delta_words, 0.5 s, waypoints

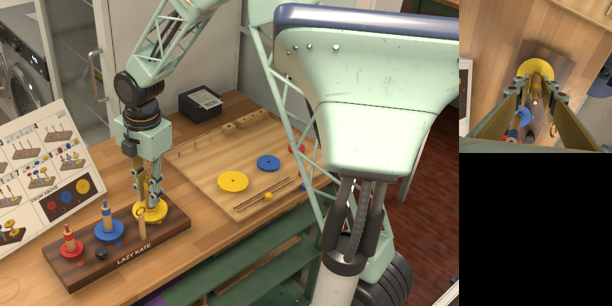R -180 907 967, 0 100 0, 82 0 -57, 26. Base. Camera 1012, 2 62 79, 100 -4 0

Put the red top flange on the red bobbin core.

R up 25 tipaway 0 open 7
